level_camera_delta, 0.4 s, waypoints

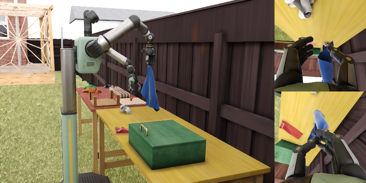R 110 170 2224, 1 100 0, 62 -1 78, 0, tips 0 -11 144, 23 -2 145, 0 6 148, -23 -2 145. L -13 429 2408, 19 76 -62, 95 1 31, 40, tips 0 29 145, 23 -28 147, 0 -28 146, -23 -27 146. Base. Camera 634, 0 18 98, 100 -1 0

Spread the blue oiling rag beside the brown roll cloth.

R495501500500472500500t500506497i500500500m500493497r500500500 L507486494496506499499t500500500i500500500m500500500r500500500 B500500500
